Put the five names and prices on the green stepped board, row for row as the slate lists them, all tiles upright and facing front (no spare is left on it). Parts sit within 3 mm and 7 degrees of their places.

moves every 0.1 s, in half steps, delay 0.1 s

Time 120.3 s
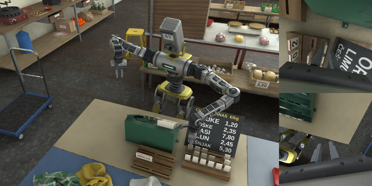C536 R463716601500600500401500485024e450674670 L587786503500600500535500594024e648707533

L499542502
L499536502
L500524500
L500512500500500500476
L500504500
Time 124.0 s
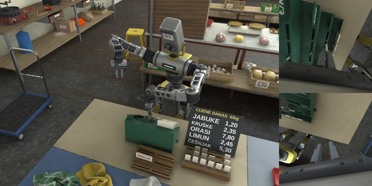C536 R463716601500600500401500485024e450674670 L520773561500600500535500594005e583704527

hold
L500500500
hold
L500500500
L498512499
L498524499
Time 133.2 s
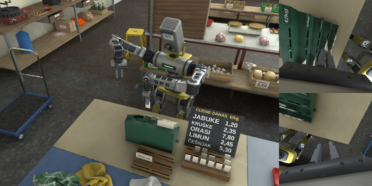C536 R463716601500600500401500485024e450674670 L512750563500600500535500594005e576693531

L491608509
L499600502
L501568498
L501536498
L501514498
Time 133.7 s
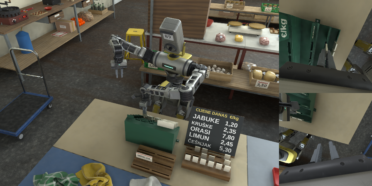C536 R463716601500600500401500485024e450674670 L510774564500600500535500594005e573704532

hold
hold
hold
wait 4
L502512501
L503524499
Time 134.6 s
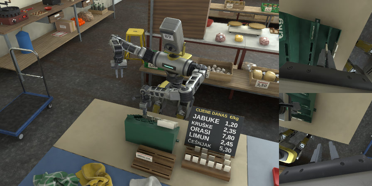C536 R463716601500600500401500485024e450674670 L510775564500600500535500594005e573705532

L500526500
L500520500
L500518500
L500518500498500499500
L500516500
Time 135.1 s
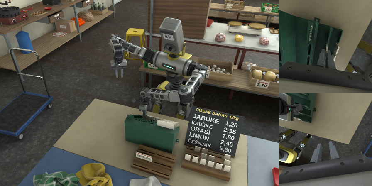C536 R463716601500600500401500485024e450674670 L510781564500600500535500594005e573709532

L502510501
hold
L501502498
hold
hold
L501502498500500500519
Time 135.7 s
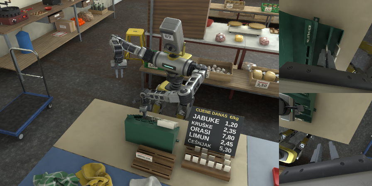C536 R463716601500600500401500485024e450674670 L510783564500600500535500594005e573709533

hold
hold
hold
L499494502e497488501
L500484500
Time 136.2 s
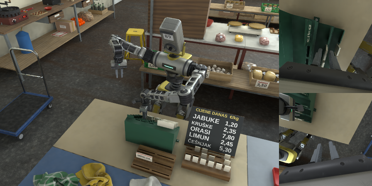C536 R463716601500600500401500485024e450674670 L510783564500600500535500594024e573709533

L500460500
L503428499
L513402489
L529392475
L551404455e566446474
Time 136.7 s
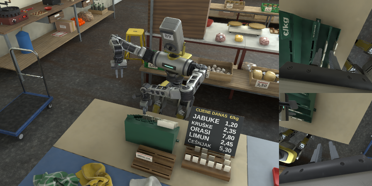C536 R463716601500600500401500485024e450674670 L511768563500600500535501594024e575701531

L574430435e590456471
L586460424
L590484421
L592498422
L592502422
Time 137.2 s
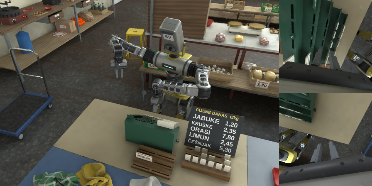C536 R463716601500600500401500485024e450674670 L531752546499600500535501594024e600692524

L591502420e600504504
L591502420e598500512
L592500422
L592500422
L590500421
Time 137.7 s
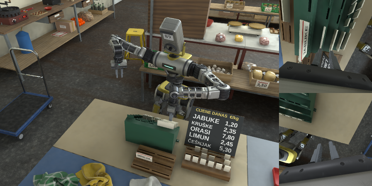C536 R463716601500600500401500485024e450674670 L559752522499600500535500594024e633695527

L590500421
L590510421
L591528420
L591556420e537516520
L590588421e527518517
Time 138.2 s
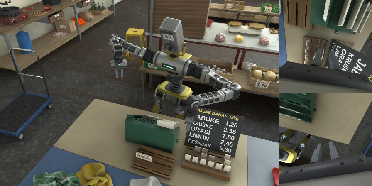C536 R463716601500600500401500485024e450674670 L583756500499600500535500594024e649700533

L588606425e515522510
L581606430
L562584445
L536552467
L515524485
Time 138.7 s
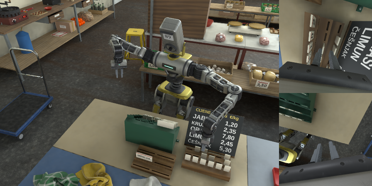C536 R463716601500600500401500485024e450674670 L603779483500600500535500594024e650705534

hold
hold
L498500499
hold
L498510499
L498528499
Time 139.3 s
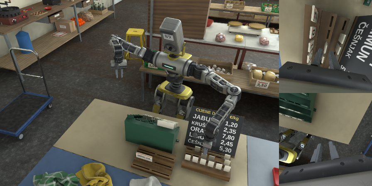C536 R463716601500600500401500485024e450674670 L605783481500600500535500594024e649706534

L500538500
L499538502
L500530500
L500518500
L500508500500498500476
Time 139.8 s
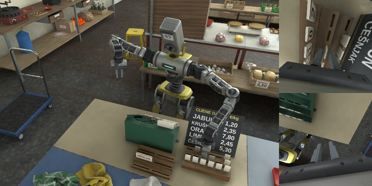C536 R463716601500600500401500485024e450674670 L605791481500600500535500594024e647709533

hold
hold
hold
hold
L500496500
L500492500
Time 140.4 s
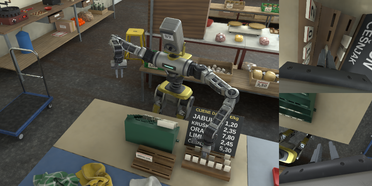C536 R463716601500600500401500485024e450674670 L605792481500600500534500594005e647709533

L500486500
L500470500
L500446500
L500424500
L497412501
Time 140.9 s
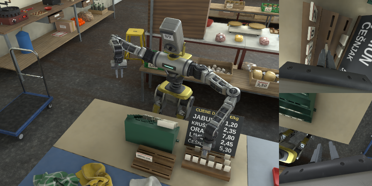C536 R463716601500600500401500485024e450674670 L605785481500600500534500594005e649707534

Re499500502 L487408511e511472506
L471406525e504468505
L447406544e498476499
L424408561e489478494
L411414572
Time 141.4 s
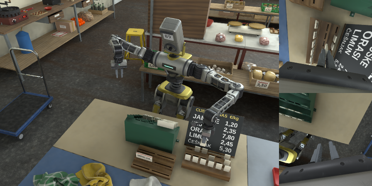C536 R463716601500600500401500485024e450674670 L596757489500600499534501594005e651699535

L407426575
L405450576
L405476576
L406492577
L407500575e432482475
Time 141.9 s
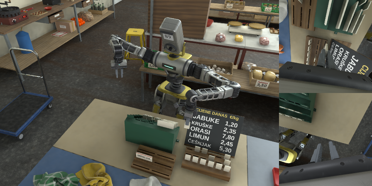C536 R463716601500600500401500485024e450674670 L573743507500600499534501594005e642694530

L407500575e422480476
L406500574e414486479
L406500577e409490483
L406502577502502501500e405484490
L411506572
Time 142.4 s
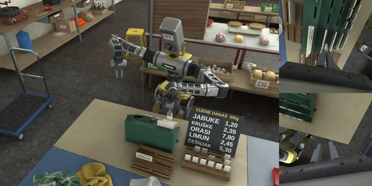C536 R463716601500600500401500485024e450674670 L546743530500600500534500594005e614689524

L417516565
L436538552
L462560532
L483572514
L495574502
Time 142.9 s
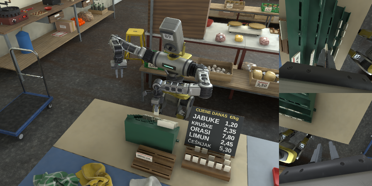C536 R463716601500600500401500485024e450674670 L529751544501600500535500594005e598692524

L500558500
L500534500
L500516500
hold
hold
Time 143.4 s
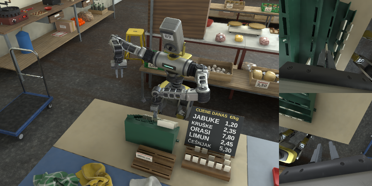C536 R463716601500600500401500485024e450674670 L528764544500600500535500594005e597699524

hold
L501512498e500498500
L503524499
L502524501
L502520501
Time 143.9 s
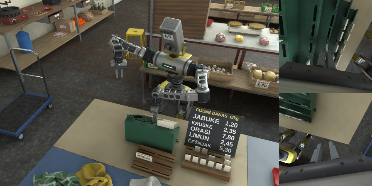C536 R463716601500600500401500485024e450674670 L529767544500600500535500594005e597699524

L500518500
L500520500
L500524500
L501528498
L503526499500500500500
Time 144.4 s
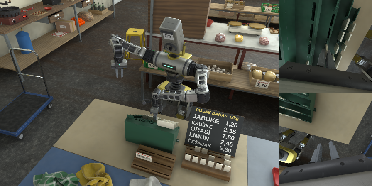C536 R463716601500600500401500485024e450674670 L529770544500600500535500594005e597702523

hold
hold
hold
L503502499501500498519
hold
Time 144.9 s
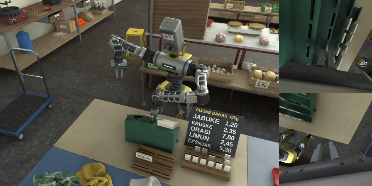C536 R463716601500600500401500485024e450674670 L529772544499600500535501594006e597702523

L501500498
hold
L498498499
L500490500
L500476500
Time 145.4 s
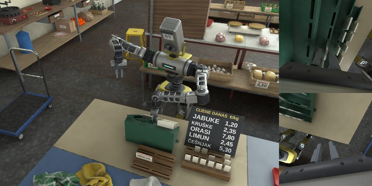C536 R463716601500600500401500485024e450674670 L529772544500600500535500594024e597702523

L500444500
L504412497
L521394482e531442501
L540394465
L564418444
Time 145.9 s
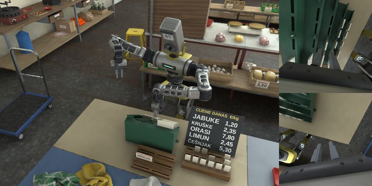C536 R463716601500600500401500485024e450674670 L532752541500600500535500594024e604690524

L581450430
L588476420
L589492419
L591500420e585510516
L591502420e580508520
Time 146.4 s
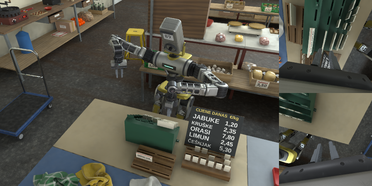C536 R463716601500600500401500485024e450674670 L554742521500600500535500594024e629691526

L591502420e570510522
L590502421
L590500421
L589500419
L589506419
